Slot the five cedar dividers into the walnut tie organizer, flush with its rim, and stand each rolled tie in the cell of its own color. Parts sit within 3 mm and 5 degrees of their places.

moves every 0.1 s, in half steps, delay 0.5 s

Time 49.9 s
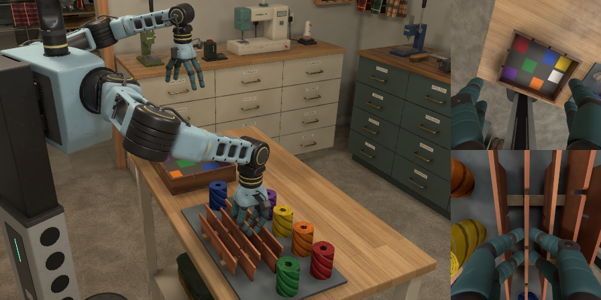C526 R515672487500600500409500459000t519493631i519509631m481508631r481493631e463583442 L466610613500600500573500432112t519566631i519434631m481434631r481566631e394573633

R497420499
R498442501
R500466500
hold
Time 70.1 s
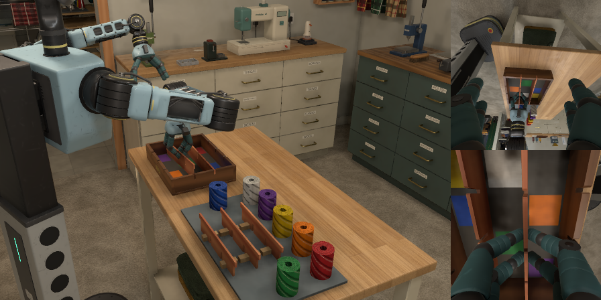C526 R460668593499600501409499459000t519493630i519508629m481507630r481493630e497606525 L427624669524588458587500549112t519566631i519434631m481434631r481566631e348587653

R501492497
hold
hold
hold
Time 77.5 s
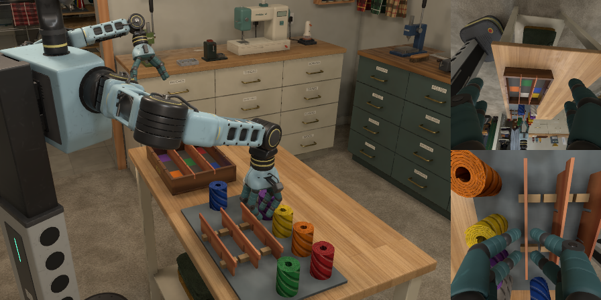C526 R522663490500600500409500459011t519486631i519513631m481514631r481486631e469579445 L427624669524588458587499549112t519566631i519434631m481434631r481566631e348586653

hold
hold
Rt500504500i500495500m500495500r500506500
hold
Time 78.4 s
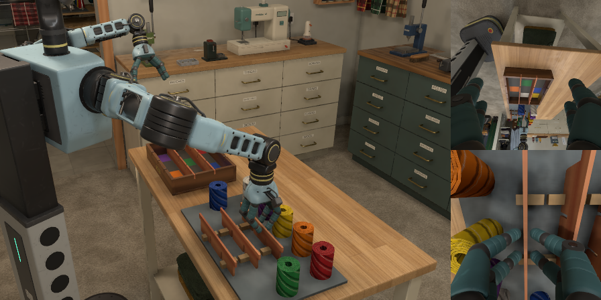C526 R522671490500600500409500459007t519488631i519512631m481512631r481489632e471580446 L427624669524588458587499549112t519566631i519434631m481434631r481566631e348586653

Rt500515492i500475485m500474485r500526485
R497496499t500517491i500473483m500472483r500529483
R497480499t500516491
R497460499
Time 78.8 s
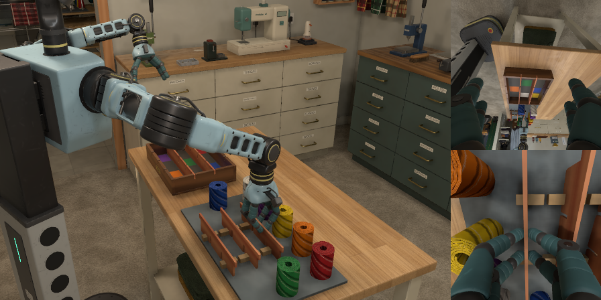C526 R522671490500600500409500459002t519491631i519510632m481510632r481491632e471580446 L427624669524588458587499549112t519566631i519434631m481434631r481566631e348586653

R497434499e478494488
R497416499m500473483e474498485
R497416499
R497430499
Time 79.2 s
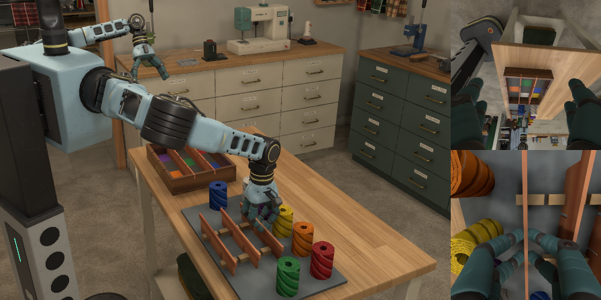C526 R522671490500600500409500459000t519493630i519508630m481508631r481493631e471580446 L427624669524588458587499549112t519566631i519434631m481434631r481566631e348586653

R497456499
R499478498
hold
hold
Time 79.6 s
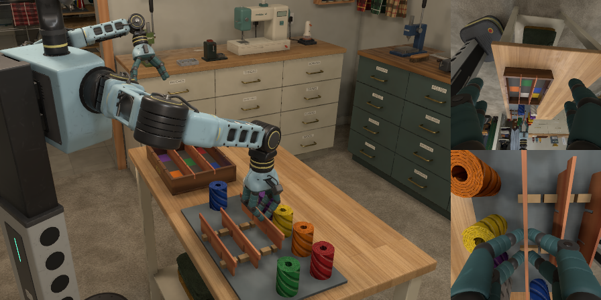C526 R522659490500600500409501459000t519493630i519508630m481508631r481493631e466579444 L427624669524588458587499549112t519566631i519434631m481434631r481566631e348586653

hold
R494478509
R486460523
R468452558500492500500
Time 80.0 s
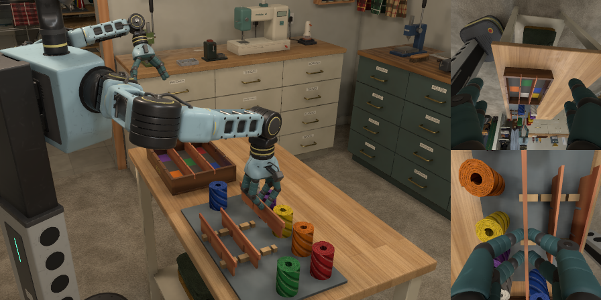C526 R522653490500600500409500459000t519493630i519508630m481508631r481493631e465579443 L427624669524588458587499549112t519566631i519434631m481434631r481566631e348586653

R450460593500484500500
R436476623500466500500
R428490637500452500500
R423498645500442500500
R422500646500438500500
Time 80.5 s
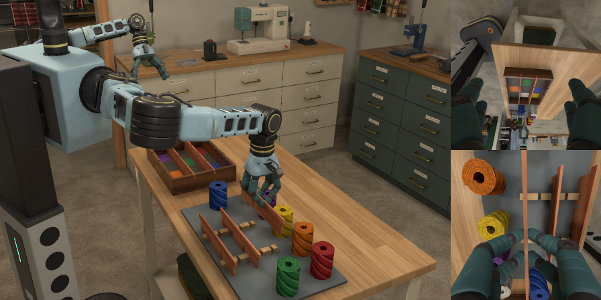C526 R521650492500600500409500459000t519493630i519508630m481508631r481493631e465578443 L427624669524588458587499549112t519566631i519434631m481434631r481566631e348586653

R422498646501436502500
R422498646501436502500
R422500646501436502500
R420500647501436502500e586546640
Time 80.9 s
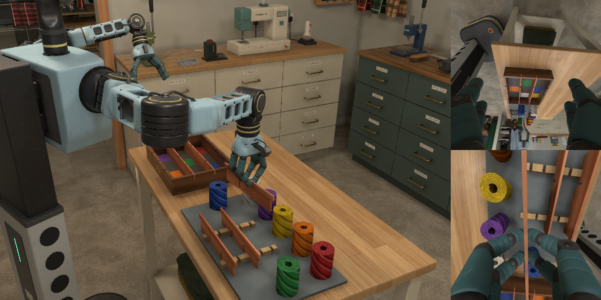C526 R511646512500600500418500442000t519493630i519508630m481508631r481493631e474580449 L427624669524588458587499549112t519566631i519434631m481434631r481566631e348586653

R421500649503436501500
R422498646502436499500
R422498646502436499500
R422498646502436499500
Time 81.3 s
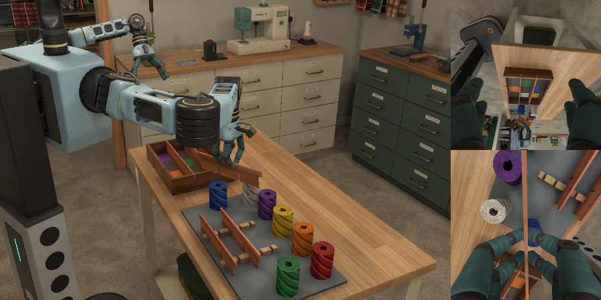C526 R499646537500600499444499417000t519493630i519508630m481508631r481493631e490587465 L427624669524588458587499549112t519566631i519434631m481434631r481566631e348586653

R422498646503436501500
R423500645503436501500
R423500645503438501500
R423502645502442499500e457494657
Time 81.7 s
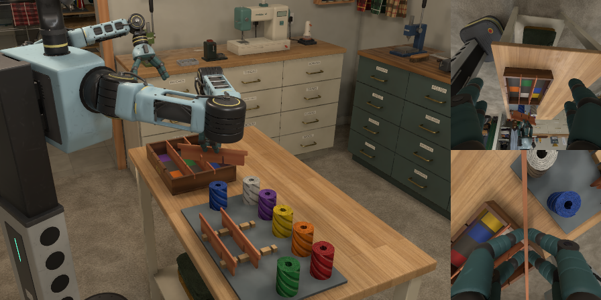C526 R487646562500600499478499402000t519493630i519508630m481508631r481493631e501594491 L427624669524588458587499549112t519566631i519434631m481434631r481566631e348586653

R428516637502454499500e446498643
R436532620502470499500
R457550582503484501500
R478556544
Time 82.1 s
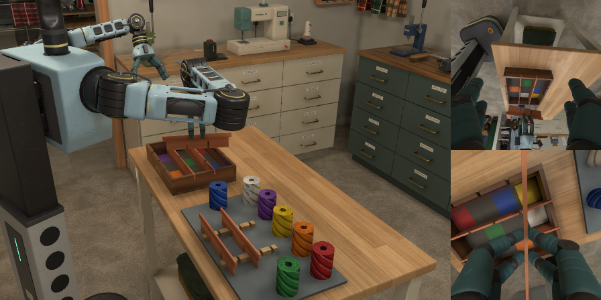C526 R474646586500600499515499401000t519493630i519508630m481508631r481493631e500597519 L427624669524588458587499549112t519566631i519434631m481434631r481566631e348586653

R494544513
R503524501
hold
hold
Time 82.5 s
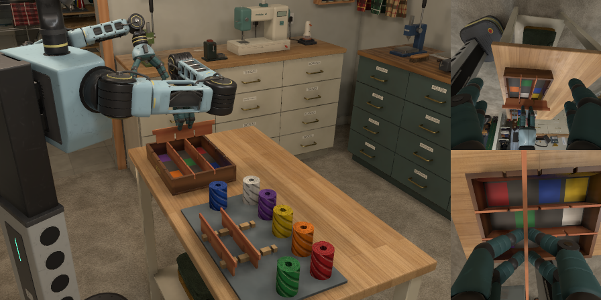C526 R462649609500600498539498408000t519493630i519508630m481508631r481493631e491598541 L426624669524588458587499549112t519566631i519434631m481434631r481566631e348586653

hold
Rt500515492m500472482r500527483
hold
hold
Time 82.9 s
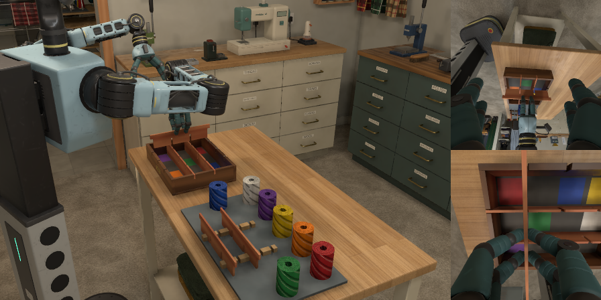C526 R461656612500600499540499409000t519493630i519508630m481508631r481493631e490600542 L427624669524588458587499549112t519566631i519434631m481434631r481566631e348586653

hold
hold
R501498494
hold
